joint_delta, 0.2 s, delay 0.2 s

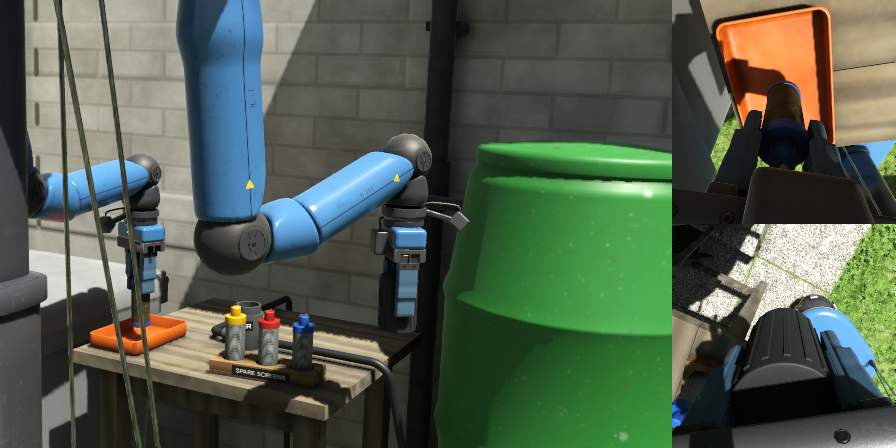R joints 30 -3 117 0 -114 -152, 360 -379 989, 0 0 -100, -85 -53 0, 59. L joints -4 12 86 0 -98 -21, 513 185 916, 0 0 -100, -42 -91 0, 37. Torso joints 815. Base. Camera -794 -678 1297, 93 33 -16, 34 -94 4

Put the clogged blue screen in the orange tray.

R500500501500500500490 L501499449500553499490 B500500500
